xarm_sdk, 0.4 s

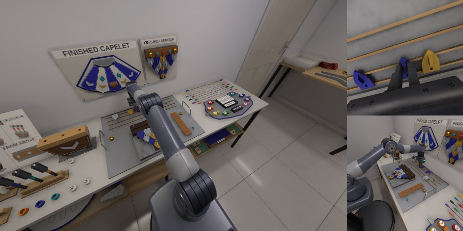R 758 37 38, 14 1 -99, 1 100 1, 15. Base. Camera 13 115 675, 61 -33 -72, -48 -88 0
arm.set_servo_cartesian([757.7, 36.8, 38.3, 179.5, 7.8, 179.4])
arm.set_gripper_position(115)
base.move(0.0, 0.0, 0.0)

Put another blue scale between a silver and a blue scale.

arm.set_servo_cartesian([754.6, 37.3, 42.4, 179.5, 7.8, 179.4])
arm.set_gripper_position(54)
base.move(-0.1, -0.1, 0.0)
